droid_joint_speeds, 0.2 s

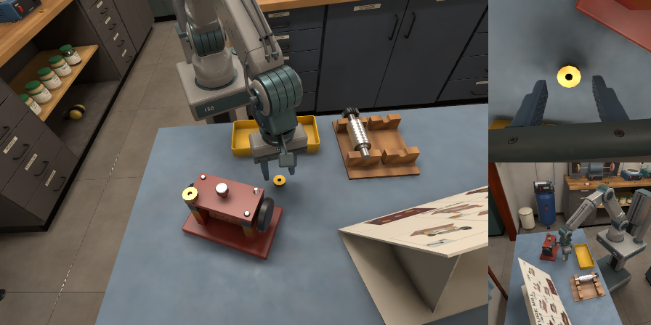R joints 4 33 9 93 -7 54 16, 605 19 49, 1 -1 -100, -15 -99 1, 50. Torso joints 459. Camera 947 -120 548, -62 11 -77, 32 94 -12

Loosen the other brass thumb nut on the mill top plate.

[-0.03, -0.21, -0.11, -0.28, 0.12, 0.49, 0.34, 0.55, 0.000]
